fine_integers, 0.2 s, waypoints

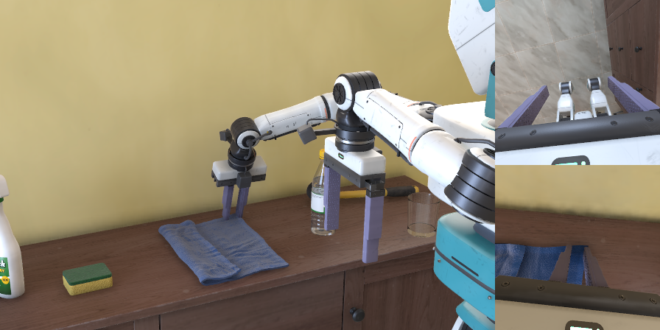R 331 -710 20, 1 -34 -94, -100 -2 0, 26. L 373 -13 257, 0 0 -100, 0 -100 0, 128. Camera 990 1088 835, -34 -88 -34, -93 36 0
33142,-70967,1983,20531,-20166,3581,2554,37266,-1280,25675,31409,17,2,12800

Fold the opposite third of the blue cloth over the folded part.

33344,-70990,1783,20531,-20166,3577,1555,37258,-1288,25682,31405,23,-2,12800
